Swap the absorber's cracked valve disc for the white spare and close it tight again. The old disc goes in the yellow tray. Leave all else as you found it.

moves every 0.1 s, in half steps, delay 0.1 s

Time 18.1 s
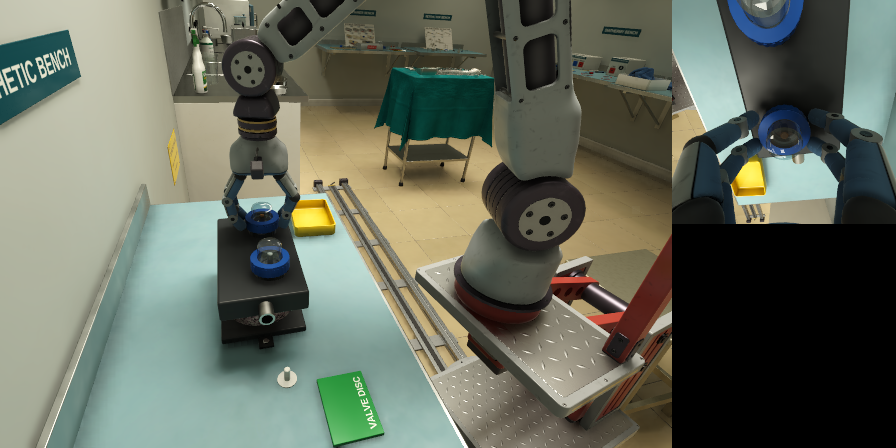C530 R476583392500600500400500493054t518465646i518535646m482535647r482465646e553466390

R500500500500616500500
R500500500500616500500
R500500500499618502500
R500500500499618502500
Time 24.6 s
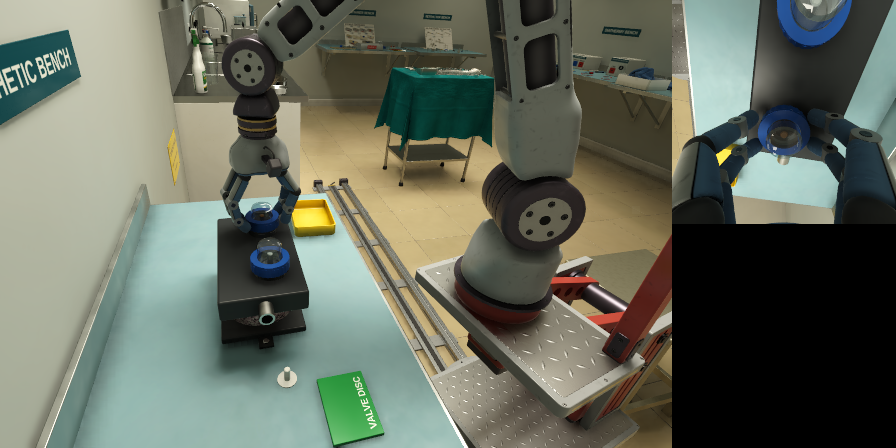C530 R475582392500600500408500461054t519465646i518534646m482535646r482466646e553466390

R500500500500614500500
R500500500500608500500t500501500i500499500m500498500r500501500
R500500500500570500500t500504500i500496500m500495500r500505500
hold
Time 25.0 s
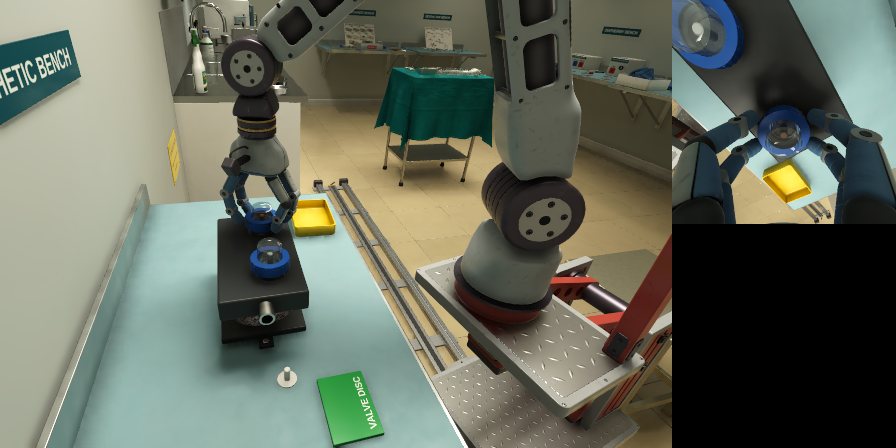C530 R476582392500600500407500537053t519465646i518534646m482534647r482466646e553466390

Rt500504500i500496500m500495500r500505500
Rt500504500i500496500m500495500r500500501
Rt500504500i500501500m500501500r500499500
Rt500502500i500497500m500496499r500505499
R500500500500492500500t500508498i500487497m500486496r500515496
R500500500500454500500t500514496i500477494m500477493r500522494
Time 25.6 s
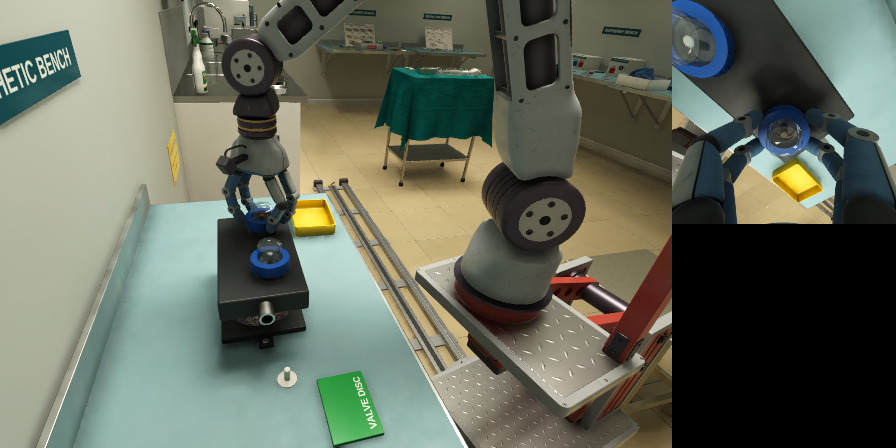C530 R476582392500600500409500541045t519470646i518531646m482531647r482469647e553466390

R500500500500412500500t500515496i500476493m500475493r500523493
R500498500500390500500
R500498500500386500500i500478493m500477493
R500498500500386500500r500523493
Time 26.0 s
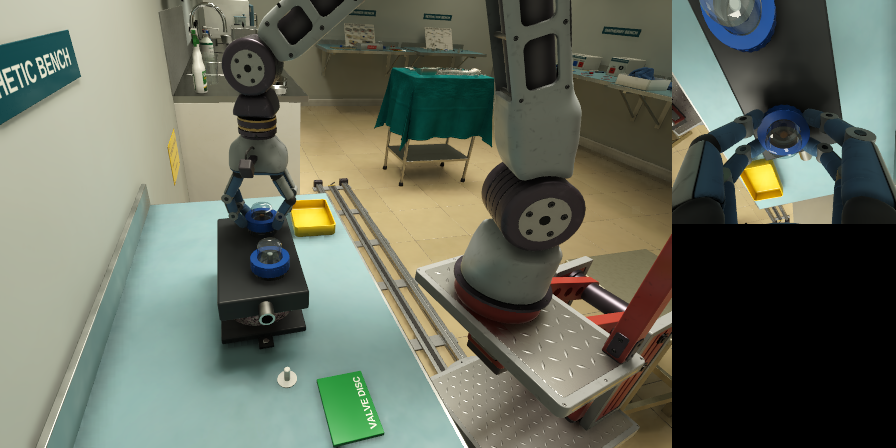C530 R475582392500600500400500491041t519471646i518528646m482528646r482471646e553466390

R500498500500384500500
R500496500501384498500
R500496500501386498500
R500496500500386500500
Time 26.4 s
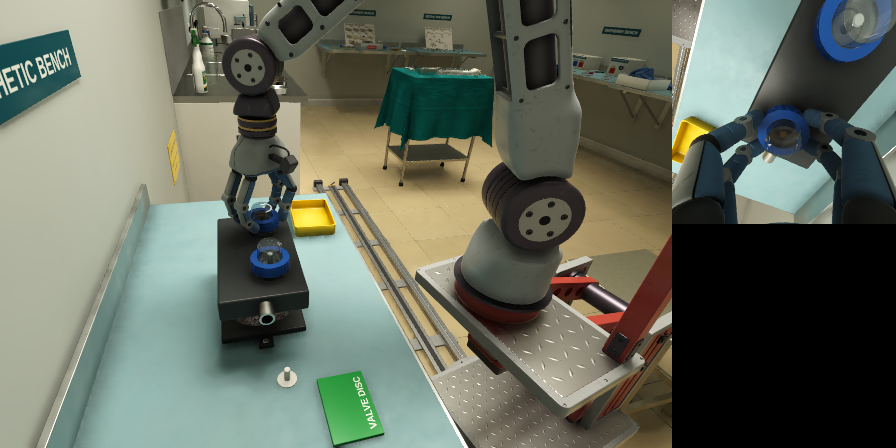C530 R475582392500600500439500421041t519471646i518529646m482528646r482471646e553466390

R500496500500384500500
R500496500500384500500
R500496500500392500500
R500496500500432500500
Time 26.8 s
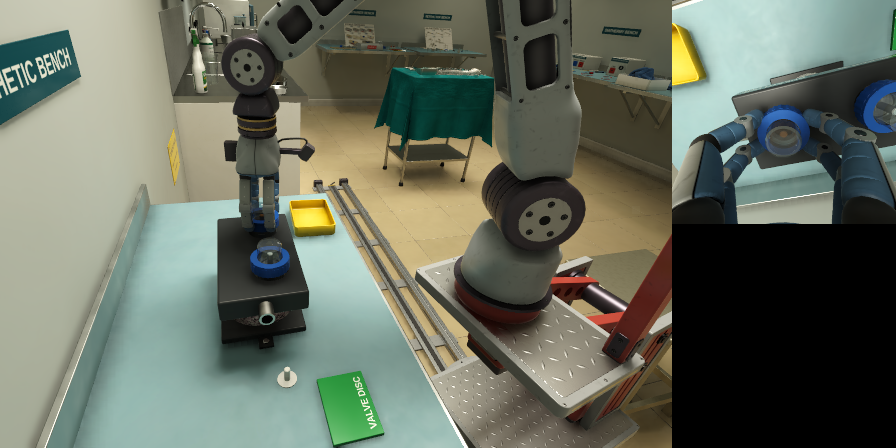C530 R475582392500600500517500401041t519471646i518528646m482528646r482471646e553466390

R500498500500472500500
hold
hold
R500502500t499511497i500483496m500483496r500517496
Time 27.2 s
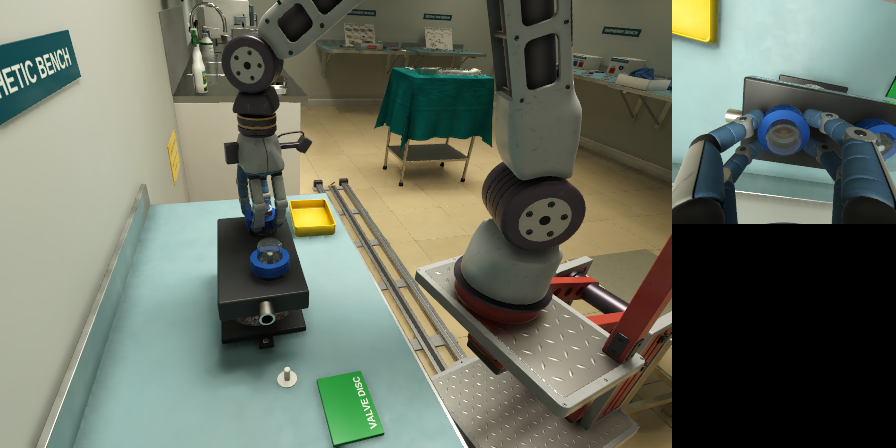C530 R475582392500600499546500411041t519471646i518528646m482528646r482471646e554465390

R500504500500498500500t500504499i500494499m500494499r500506499
Rt500499500i500501500m500501500r500499500
hold
Rt500499500
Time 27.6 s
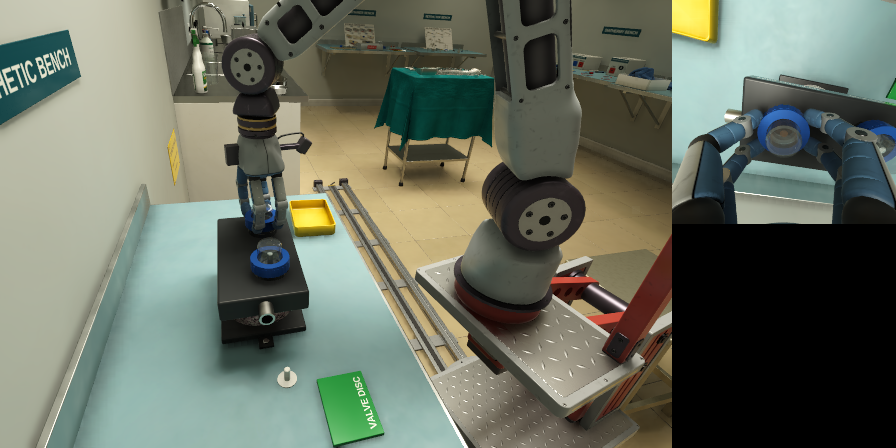C530 R475582392500600499547500412045t519470646i518530646m482530647r482469646e553466390

R500498500500504500500i500501500m500501500r500499500
R500486500500516500500t500497500i500502500m500503500r500497500
R500474500500530500500t500496500i500504500m500504500r500496500
R502474501500536500500
R500484500500540500500t499501500i500498500m500498500r500502500
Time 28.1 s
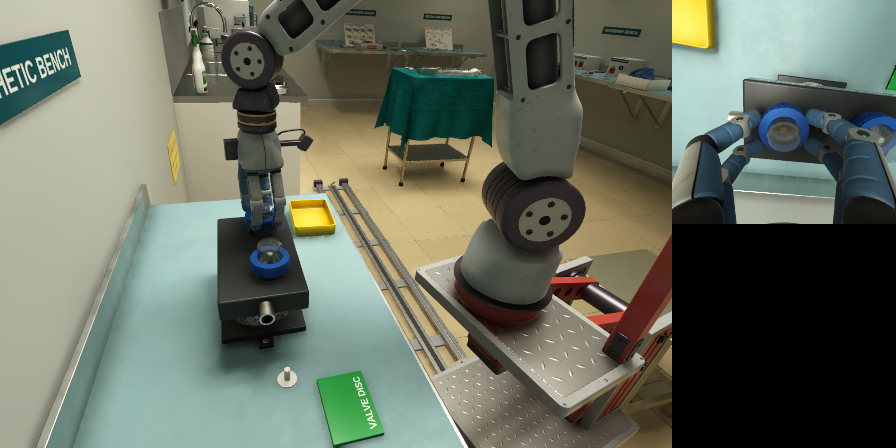C530 R475579392500600499537500407050t519467646i518532646m482532646r482467646e555465390

R500492500500562500500t499506500i500494500m500494500r500506500
R500496500500584500500t499510500i500490500m500490500r500510500
R500498500500596500500t500505500i500497500m500499500r500504500
R500500500500598500500t500504500i500493499m500493499r500507499
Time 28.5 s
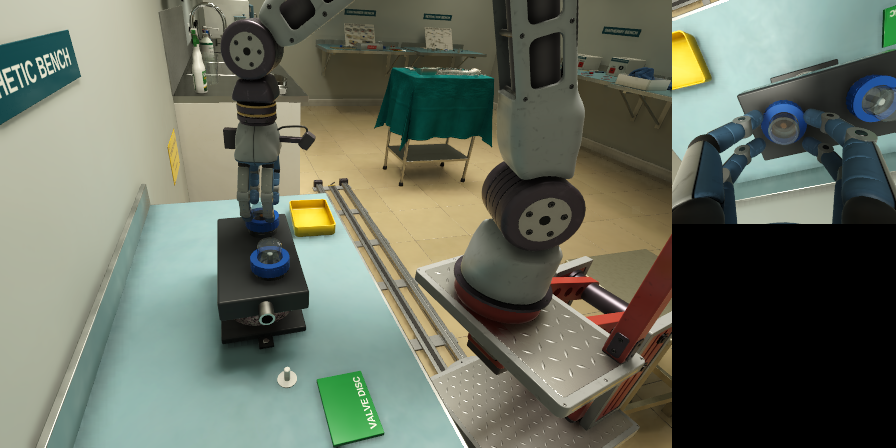C530 R475577392500600500495500400041t519472646i518528646m482528646r482471646e556465390

R500502500500600500500t500500501i500499500m500499500r500501500
R500502500500600500500t500504500i500496500m500496500r500504500
R500500500500598500500i500496499m500496499r500504499
R500498500500592500500t500509497i500488497m500488497r500513497
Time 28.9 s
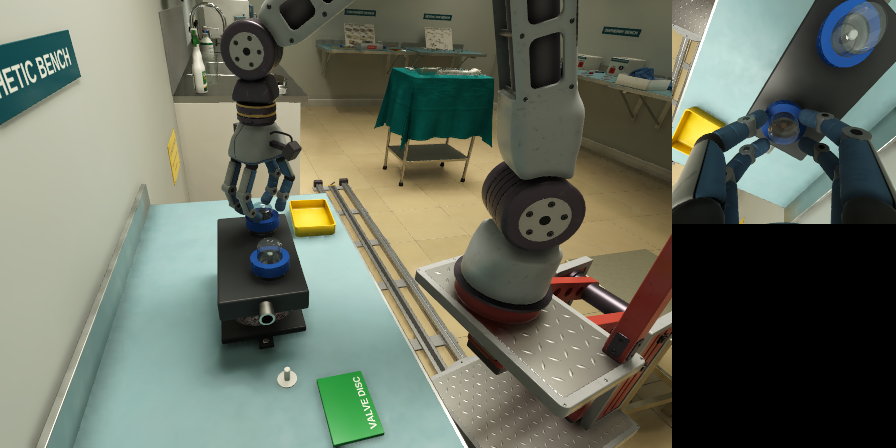C530 R475577392500600500431500428033t519475647i518524646m482525646r482475646e556465390

R500500500500560500500t500501500i500499501m500499501r500501501
Rt500503500i500498500m500497500r500502500
Rt500497502i500505502m500504502r500495502
Rt500500501i500501501m500500501r500500501
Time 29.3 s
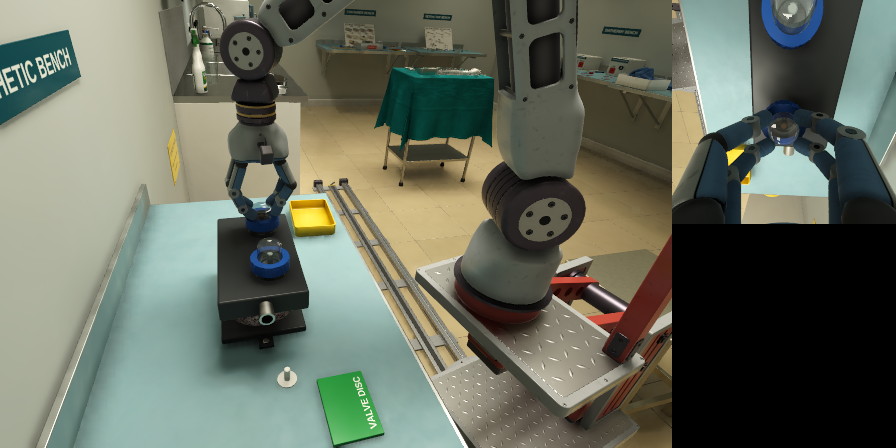C530 R475577392500600500407500464023t519480646i518519646m482519646r482481646e556465390

Rt500503501i500497501m500497501r500503501
Rt500505500m500495500r500505500
Rt500506500i500495500m500494500r500505500
Rt500501500i500494500m500499500r500506500
Rt500504498i500494498m500494498r500506498
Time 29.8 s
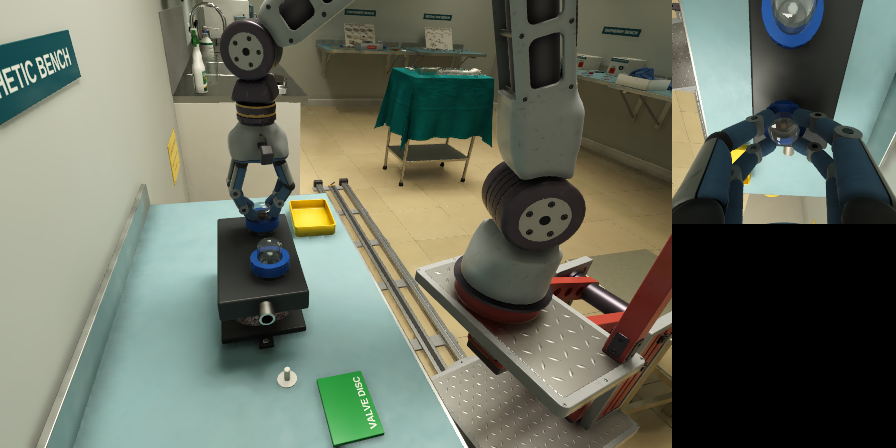C530 R475577392500600500407500464018t519483647i518517647m482517647r482483647e556465390

Rt500509496i500487495m500486495r500512495
Rt500515494i500481491m500479491r500519491
Ri500481491m500480491r500519491
hold
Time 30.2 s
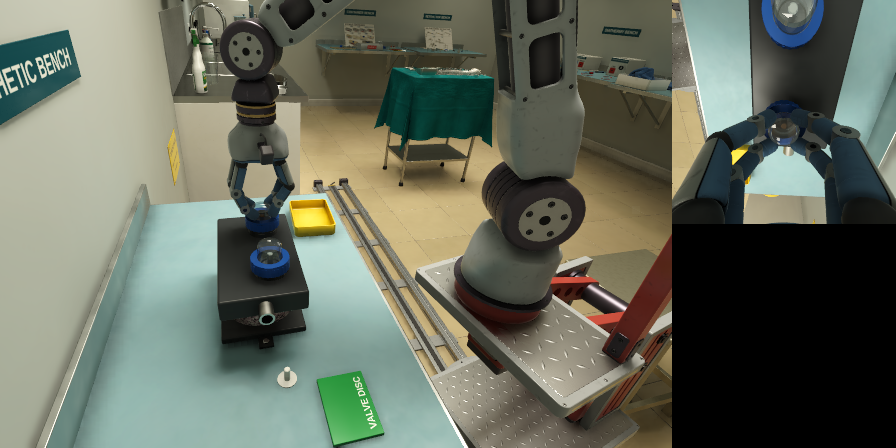C530 R475577392500600500407500464014t519485646i518515646m482515647r482485646e556465390

hold
R500496500
R500492500
R500490500500498500500
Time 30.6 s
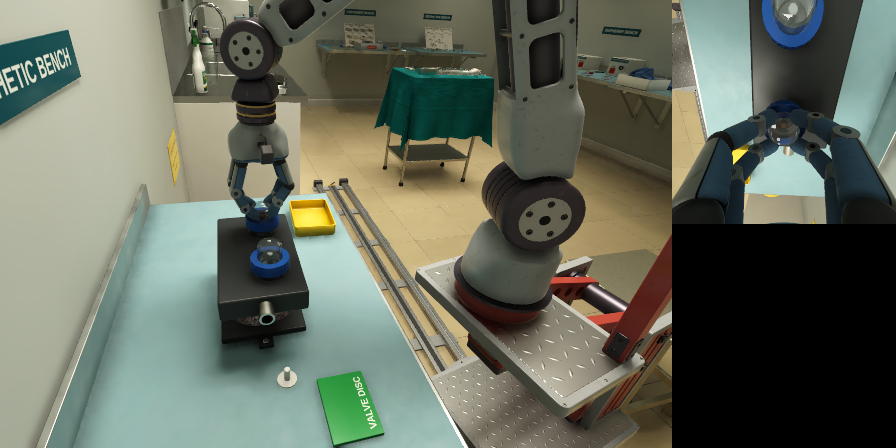C530 R475577392500600500407500464013t519486646i518515646m482514646r482486646e556465390

R500492500500494500500
R500494500500490500500
R500494500500490500500
R500494500500490500500
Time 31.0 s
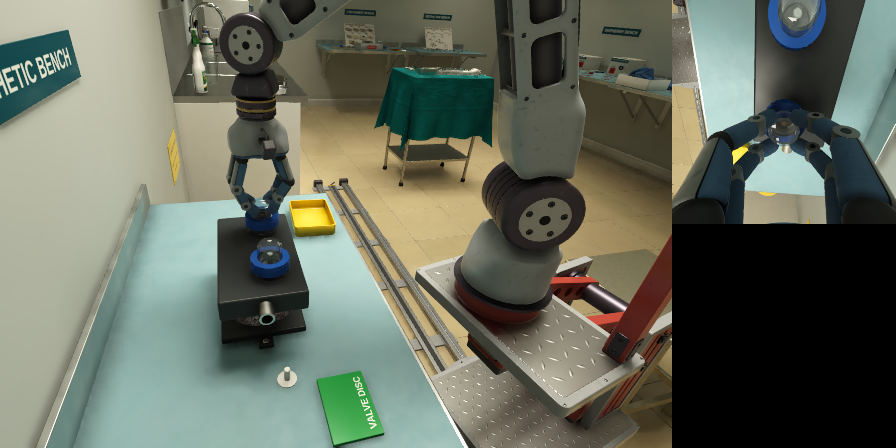C530 R475575392500600500409500459013t519486646i518515646m482514646r482486646e557464390

R500494500500490500500
R500492500500490500500
R500488500
R499472497500496500500
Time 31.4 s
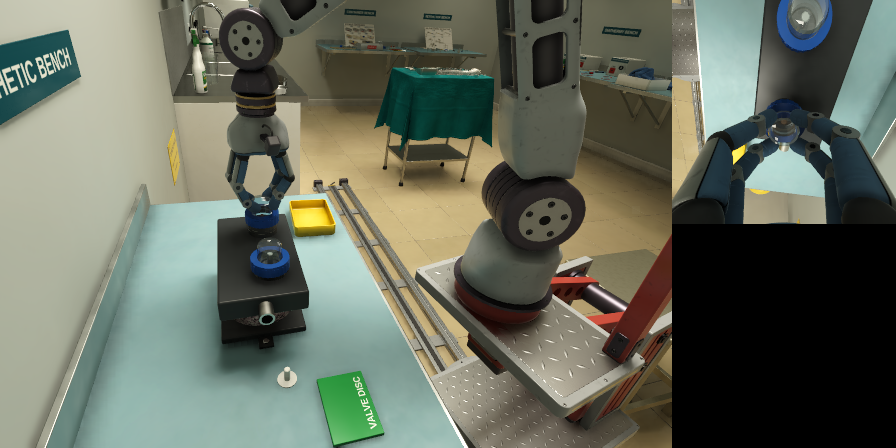C530 R476574392500600500412500453013t519486646i518515646m482514646r482486646e558464390

R496460489
R488458462
R476474435
R472512424500498500500
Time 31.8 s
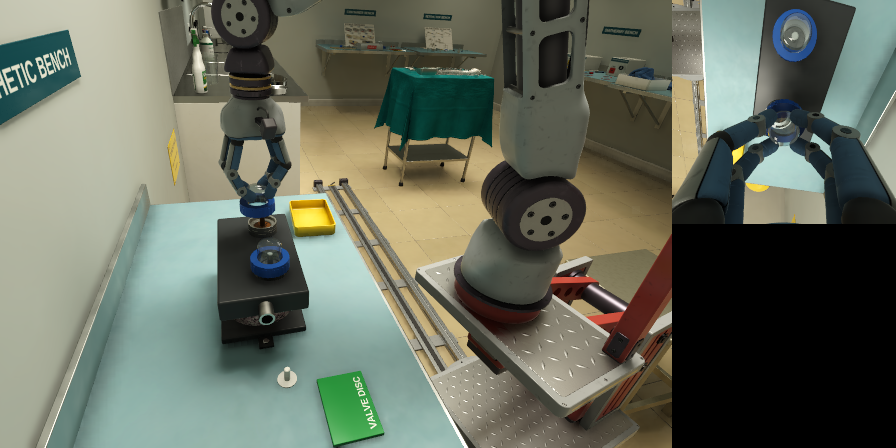C530 R474566387500600500412500452013t519486646i518515646m482514646r482486646e560464389

R473548431
R483564453
R493560477
R498544495
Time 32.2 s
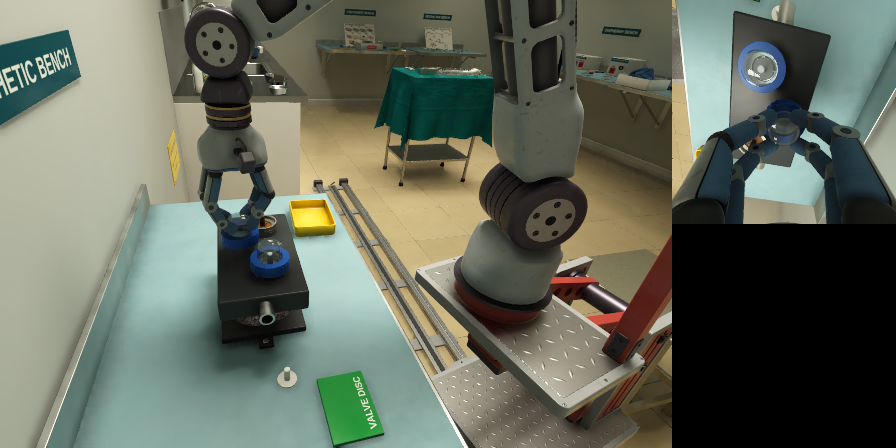C530 R470576375500600500413501451013t519486646i518515646m482514646r482486646e552466385

R498528499
R500510500499498502500
hold
R502500501
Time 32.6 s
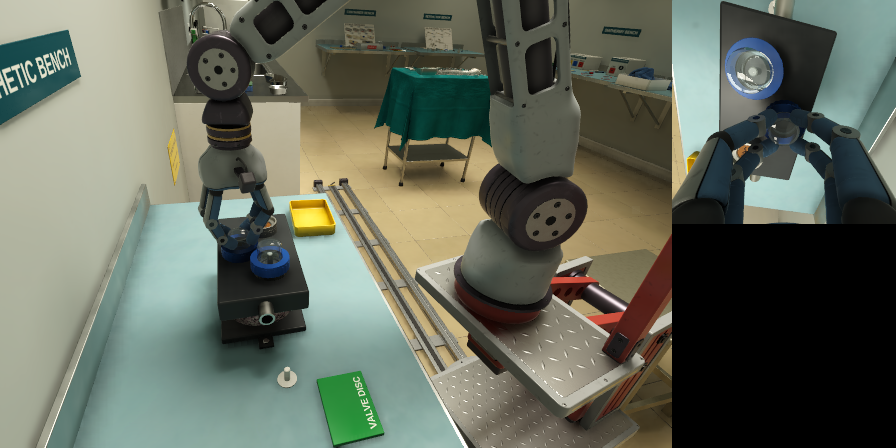C530 R469581375500600500413500451013t519486646i518515646m482514646r482486646e549467384

hold
Rt499509496i501486494m501486494r501514494
Rt500503499i500495499m500495499r500505499
R500500500500498500500t500499500i500501500m500501500r500499500
hold
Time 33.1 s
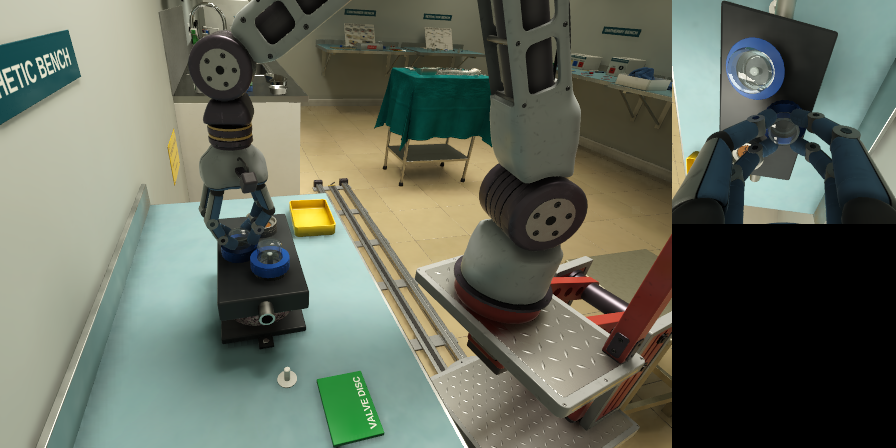C530 R470581375500600500413500450015t519485646i518516647m482515647r482484647e549467384

Ri500500499
Rt500499500i500500499m500500499r500500499
R500496500t500497500i500502500m500502500r500498500
R500480500t499493500i500507500m500508500r500493500
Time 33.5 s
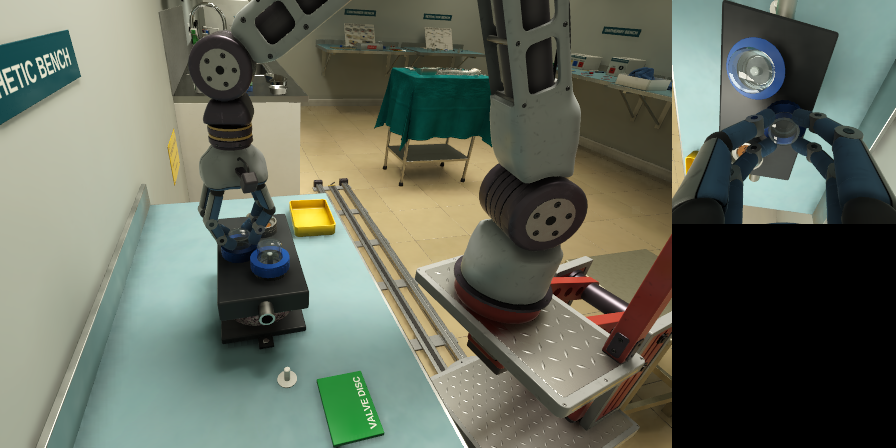C530 R470581375500600500414500450018t520483647i518517646m482516646r482483646e549467384

R500462500500502500500t499498500i500503500m500504500r500497500
R499460502499516502500i500500501m500501500r500499500
R500468504499528502500t500502500i500498500m500498500r500502500
R501476507500536504500i500498500
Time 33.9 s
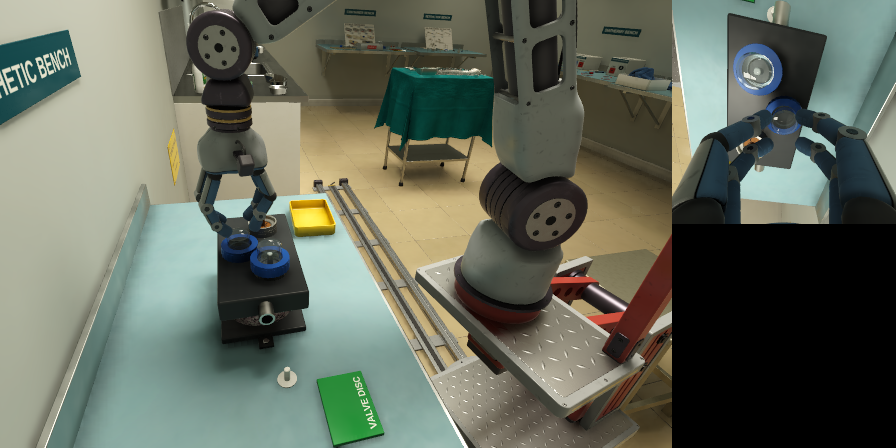C530 R469574375499600500410499456025t519480647i518520647m482521646r482479646e552466385

R501482507500538504500
R503486508500540504500
R502488510498540504500
R501486512498538505500
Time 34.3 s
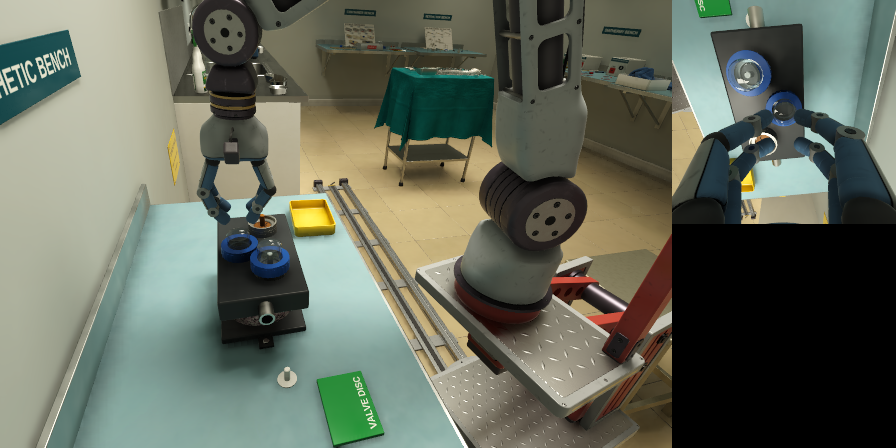C530 R470570377496600500402496482023t519481647i518519646m482519646r482481646e556465385

R500490511498538505500
R502490510498538504500
R501492512498538504500
R503492512498538505500
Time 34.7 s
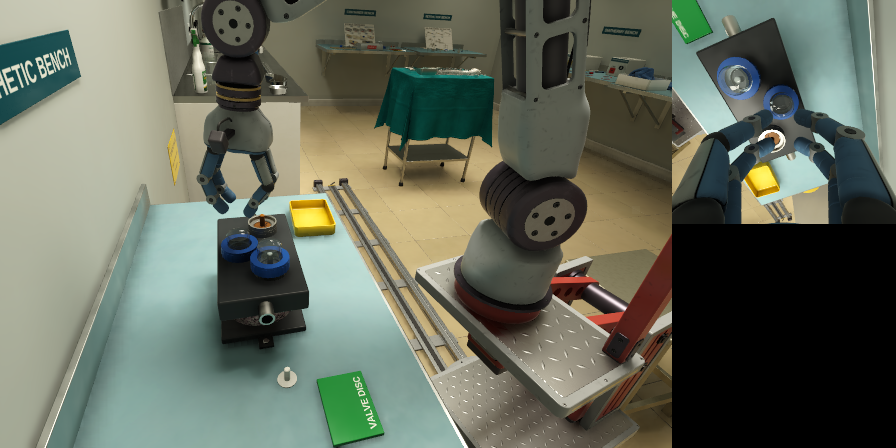C530 R470568379493600500401493510023t519481647i518519646m482519646r482481646e559464386

R503494512498538505500
R503494512498538505500
R501496512496538505500
R501496512496538505500
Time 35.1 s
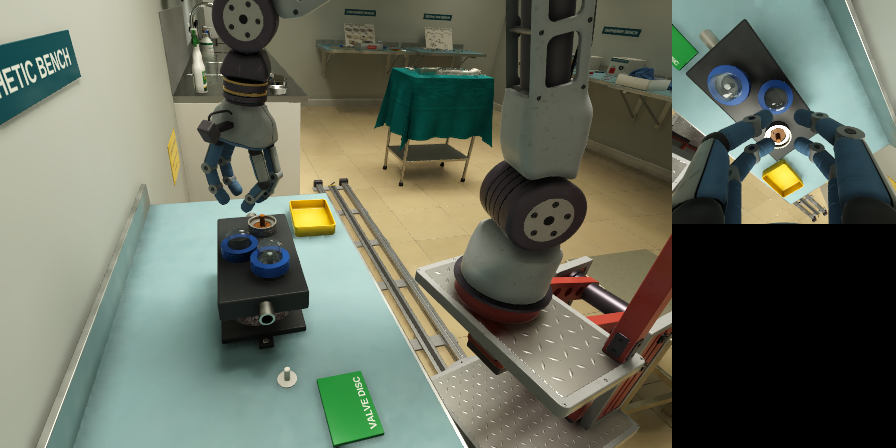C530 R470567382489599501408490537023t519481647i518519646m482519646r482481646e562463387

R501498513496538505500
R502498514496538505500
R502498514496540505500
R503500512496538505500
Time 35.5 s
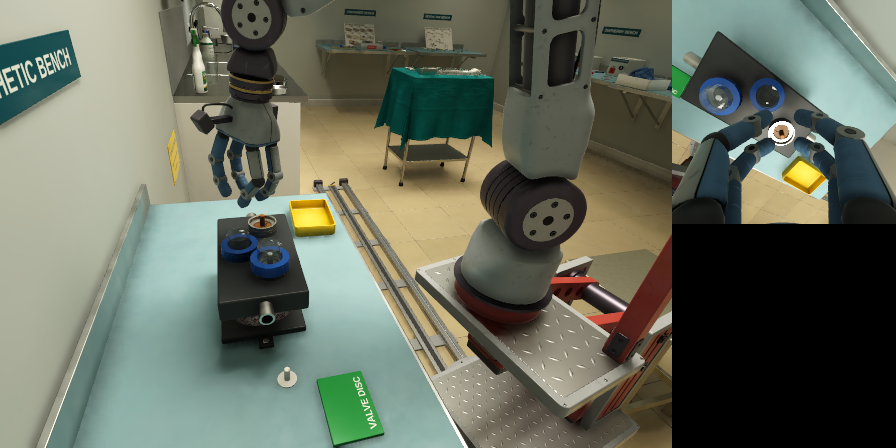C530 R471566384486599501422489561023t519481647i518519646m482519646r482481646e564463388

R503502512496538505500
R501502513494538504500
R501502513493538506500
R503504512493538506500
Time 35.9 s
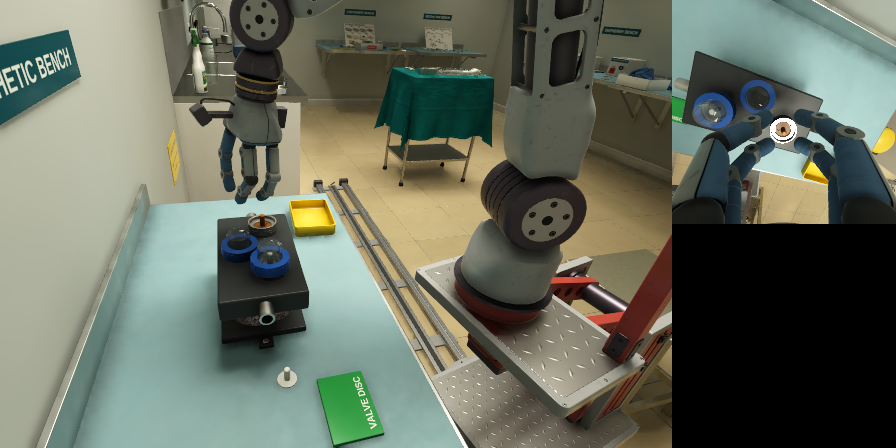C530 R471566387484599501442490581023t519481647i518519646m482519646r482481646e566462388

R503506512495538507500
R502508514494538504500
R502508514494538504500
R501510512493538506500
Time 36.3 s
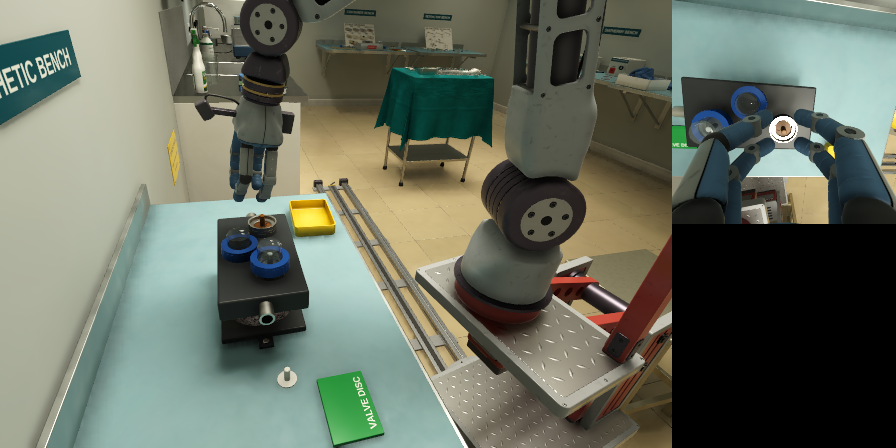C530 R471568390481598501467492594023t519481647i518519646m482519646r482481646e567462389

R502512510493538506500
R502514510491536505500
R502518510491536505500
R501520507493530506500
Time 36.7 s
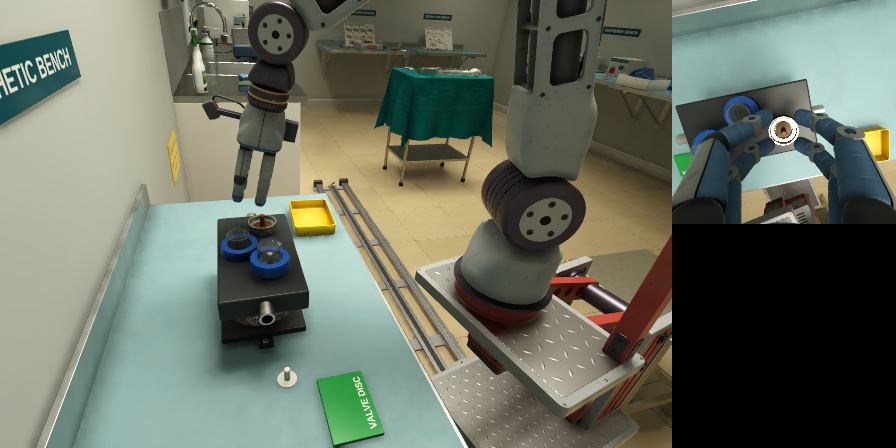C530 R471570392478597502493497600023t519481647i518519646m482519646r482481646e568462389

R501518503496522505500
R500512500497512501500
hold
hold
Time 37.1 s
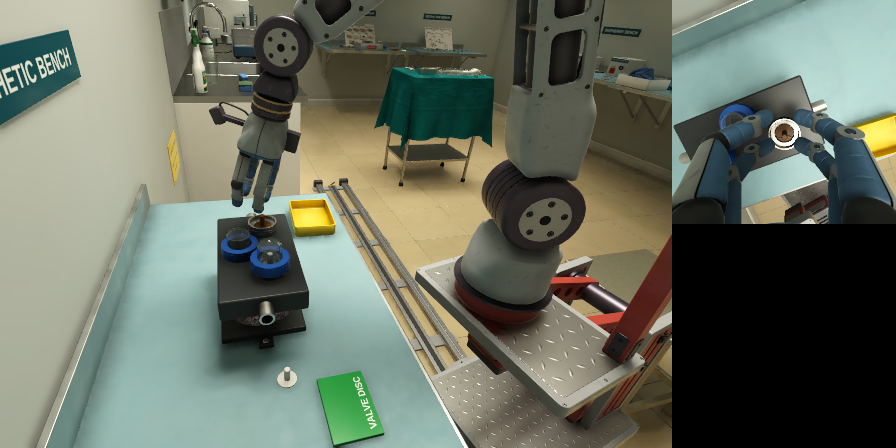C530 R471573393476597502508500600023t519481647i518519646m482519646r482481646e567462389

R500498500500500500500
R500502500t500502500i500499500m500499500r500501500
R500516500t500503499i500497499m500497499r500503499
R502532501t500506498i500491497m500492497r500508497
R502534501t499500500i500499500m500500501r500500501
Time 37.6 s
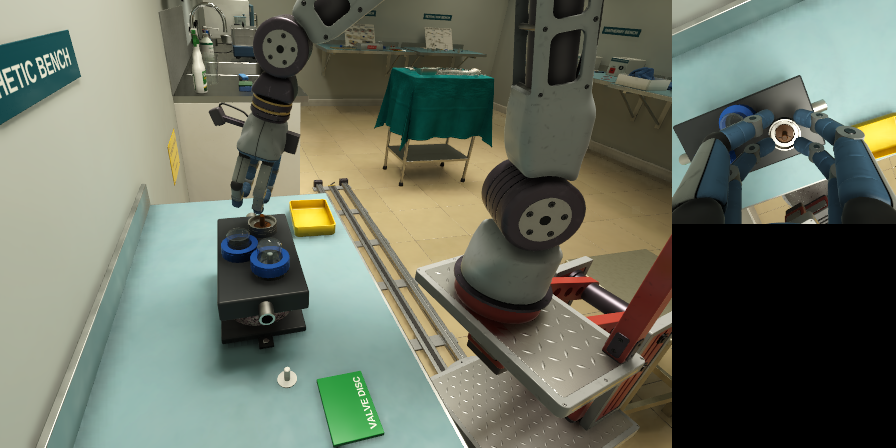C530 R471575393476597502508500600020t519482646i518518646m482518646r482482646e566462389

R502528501t500502500i500497500m500497500r500503500
R500516500t500498502i500504502m500503502r500497502
R500506500t500498501
hold
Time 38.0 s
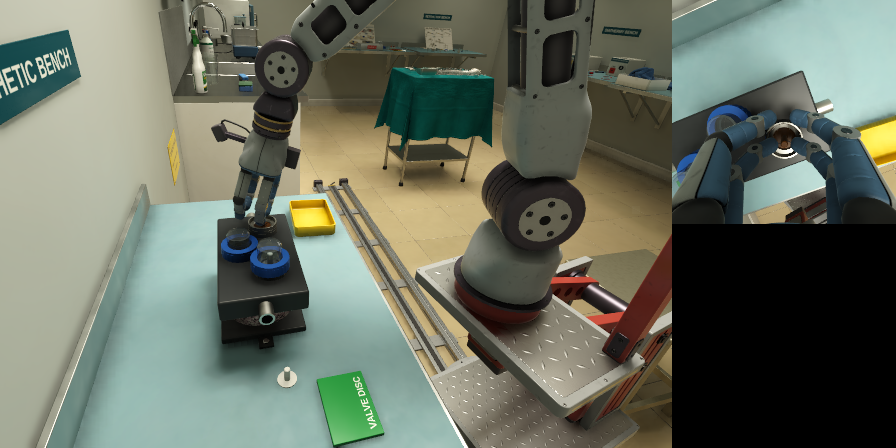C530 R472580393476597502508500600014t518484646i518515646m482515646r482485646e563463390

Rt500502500i500498500m500498500r500502500
Rt500506500i500495500m500494500r500505500
Ri500495500r500505500
Rt500506500i500495500m500494500r500505500
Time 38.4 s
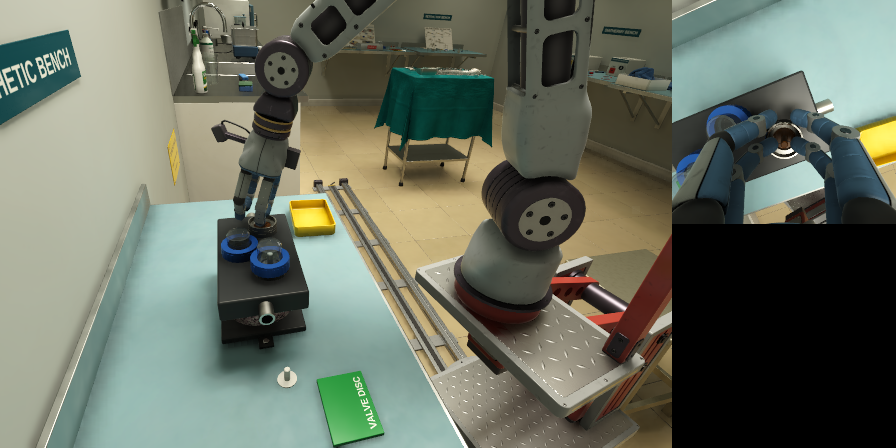C530 R472580393476597502508500600012t518487647i518514647m482514647r482486647e563463390

Rt500506500i500495500m500494500r500506500
Rt500506500i500495500m500494500r500506500
Rt500505500i500495500m500499499r500501499
Rt500501499i500499499m500496498r500504498
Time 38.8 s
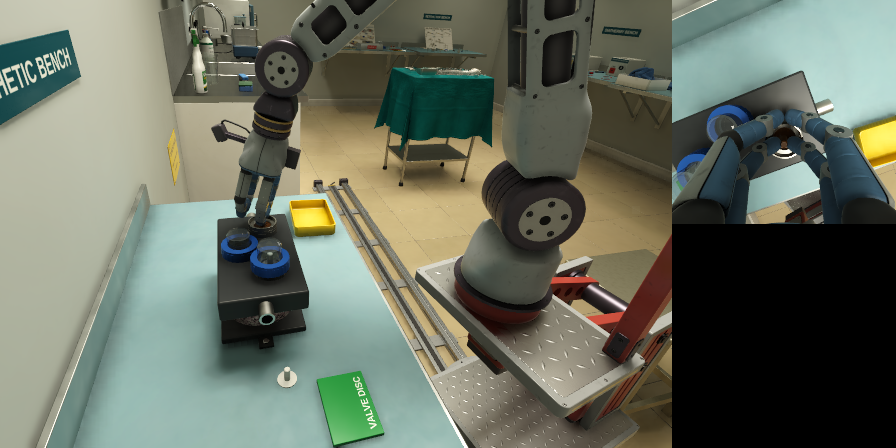C530 R472580393476597502508500600000t518494647i518509647m482510648r482489648e563463390

Rt500504498i500494497m500491496r500509496
Rt500507496i500489494m500486494r500514494
Rt500509496i500487494m500483493r500516493
R500496500t500502499i500496499m500492498r500507498
R500480500
R502460505t500501499i500497499m500492497
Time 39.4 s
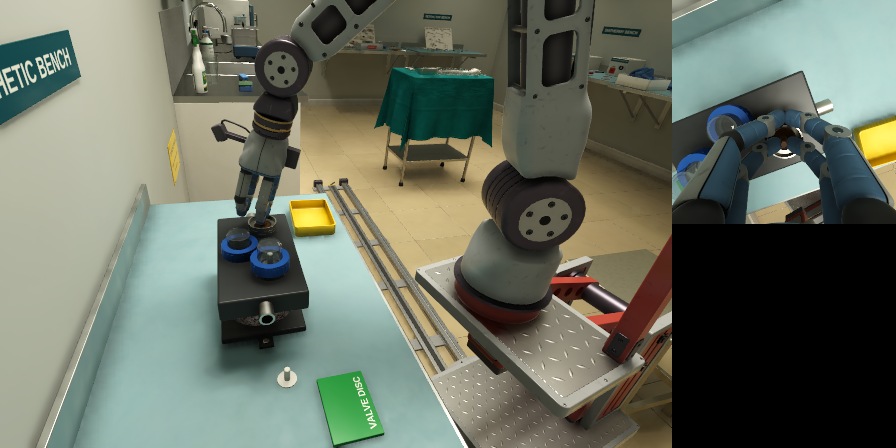C530 R472580393476597502508500600000t518495646i518507646m482510648r482489647e563463390

R509450528500498500500r500508497
R518450554500496500500
R526470581500496500500
R532494597500494500500
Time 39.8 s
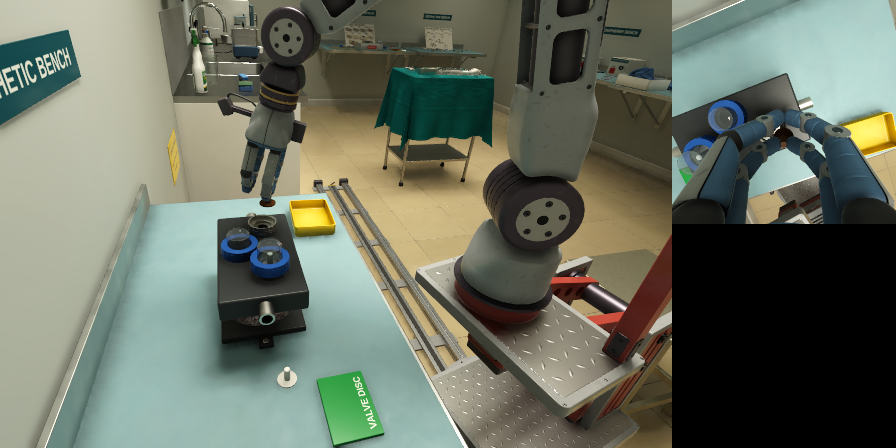C530 R474570400476597501506500600000t518494646i518507646m482509648r482489648e570461390

R536518603501494498500
R536528601501492498500
R534538598501492498500
R532544597502492501500
